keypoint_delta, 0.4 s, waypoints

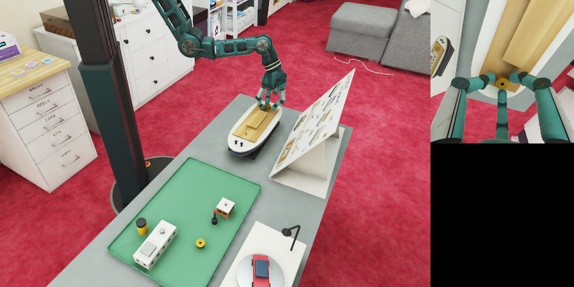R 219 636 973, -6 100 3, -82 -7 57, 31, tips 0 -24 152, 20 12 152, -21 12 152. Base. Camera 1516, 1 66 75, 100 -1 0

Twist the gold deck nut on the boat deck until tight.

R501500501501500510498501483t500500500i500500500m500500500 B500500500
